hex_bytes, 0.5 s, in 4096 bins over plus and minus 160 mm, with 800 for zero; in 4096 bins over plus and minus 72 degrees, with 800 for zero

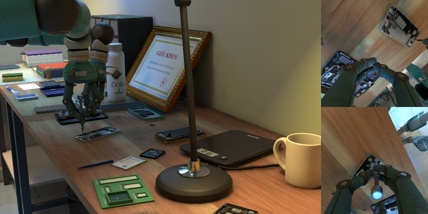R -224 315 1192, 0 100 -1, -100 0 6, 4, tips 0 -11 144, 12 10 146, -12 11 146. L -229 338 1341, -20 95 -24, -34 -29 -89, 0, tips 0 5 145, 12 -3 147, -12 -5 146. Base. Camera 391, -1 25 97, 100 2 0

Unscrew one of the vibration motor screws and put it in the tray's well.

81C80E7FF7FC7FEE0DFFF800800800800800800800800800800800800800800800FFF800800800800800800800800800800800800
